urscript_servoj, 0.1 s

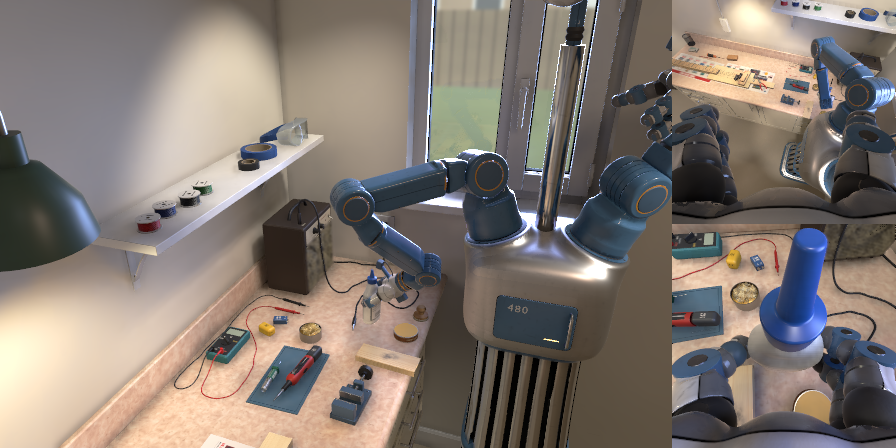R joints 56 74 -12 139 32 -90 124, 56 -444 156, -16 -76 -63, -98 21 0, 58, tips 0 -40 116, 15 41 117, -16 40 117. L joints -54 -29 -29 111 14 68 39, 283 110 788, 19 -82 -55, -96 -28 9, 115, tips 0 72 116, 15 -71 117, -15 -71 117. Torso joints 529. Camera 1314 -52 1001, -84 -34 -42, -36 93 -3
servoj([0.9693, 1.2981, -0.2173, 2.4195, 0.5640, -1.5692, 2.1563]) # right
rq_move(126) # right
set_thumb([0.000, -0.040, 0.116]) # right
set_index([0.015, 0.041, 0.117]) # right
set_middle([-0.016, 0.040, 0.117]) # right
servoj([-0.9441, -0.4981, -0.5139, 1.9438, 0.2488, 1.1883, 0.6763]) # left
rq_move(0) # left
set_thumb([0.000, 0.072, 0.116]) # left
set_index([0.015, -0.071, 0.117]) # left
set_middle([-0.015, -0.071, 0.117]) # left
set_torso([0.529])

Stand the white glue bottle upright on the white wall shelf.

servoj([0.9233, 1.1090, -0.2164, 2.5201, 0.5825, -1.4987, 2.0980]) # right
rq_move(159) # right
set_thumb([0.000, -0.029, 0.113]) # right
set_index([0.015, 0.031, 0.115]) # right
set_middle([-0.015, 0.031, 0.115]) # right
servoj([-0.9438, -0.4991, -0.5141, 1.9439, 0.2483, 1.1891, 0.6761]) # left
